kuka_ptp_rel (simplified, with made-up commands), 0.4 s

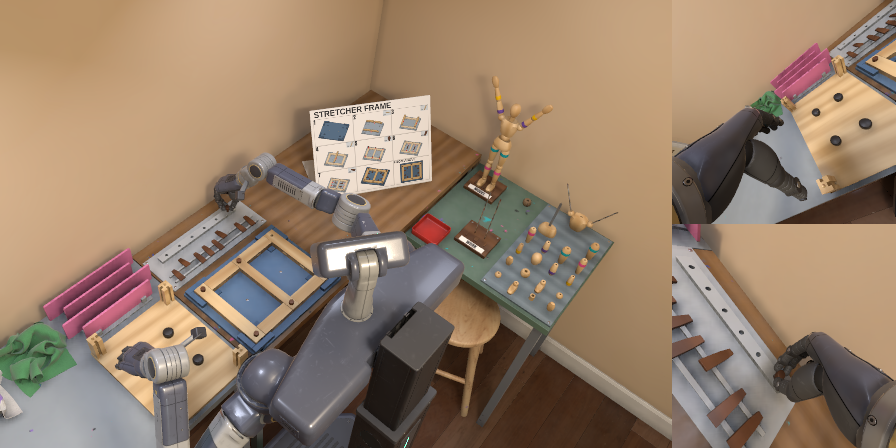R joints 30 74 -69 41 74 -56 -17, 715 -259 28, 0 0 -100, 93 37 0, 7, tips 15 35 124, 24 56 126, 6 58 125, -10 41 64, -21 40 57. L joints -99 -67 140 129 76 -112 27, 348 321 203, 0 0 -100, -100 0 0, 96, tips 15 12 123, 21 -106 124, 4 -106 125, -13 -107 122, -28 -104 102. Torso joints 499. Base. Camera -335 659 1571, 37 -54 -76, -76 -64 9

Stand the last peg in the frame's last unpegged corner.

R: PTP_REL {A1 9.81, A2 0.04, A3 -2.32, A4 17.32, A5 -2.19, A6 -4.70, A7 8.69}
R: GRIP(0.0)
R: SET_thumb({thumb_x 0.1, thumb_y 1.1, thumb_z -0.6})
R: SET_index({index_x 0.0, index_y -1.0, index_z -0.3})
R: SET_middle({middle_x 0.0, middle_y -1.2, middle_z -0.4})
R: SET_ring({ring_x 0.1, ring_y -0.1, ring_z -3.9})
R: SET_little({little_x 0.8, little_y 1.1, little_z -1.6})
L: PTP_REL {A1 0.06, A2 0.10, A3 -0.03, A4 0.12, A5 -0.04, A6 0.00, A7 -0.01}
